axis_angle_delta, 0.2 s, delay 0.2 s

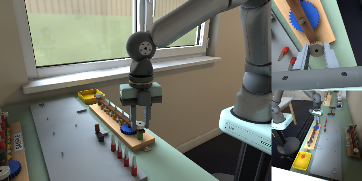R 586 -64 868, 1 0 -100, -94 34 -1, 28. Camera 863 333 1143, -52 -79 -33, -84 55 0

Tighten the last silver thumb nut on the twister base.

position: -0.1 -0.2 -0.1; rotation: 0.00 0.01 -1.00 49.6; gripper: 4.3
